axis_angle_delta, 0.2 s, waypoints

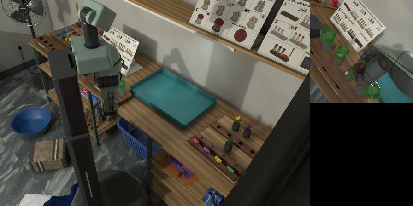R 216 546 171, -1 0 -100, 71 70 -1, 42, tips 20 25 149, 31 86 150, 9 86 150, -14 51 68. Base. Camera -116 -1086 1400, 28 68 -68, 93 -36 3

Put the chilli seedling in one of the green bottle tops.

position: 0.0 0.0 0.1; rotation: -0.03 0.00 -1.00 0.5; gripper: 4.3; thumb: 0.0 -0.1 0.0; index: 0.0 0.1 0.0; middle: 0.0 0.1 0.0; ring: 0.0 -0.1 0.0
base: 0.0 0.0 0.0
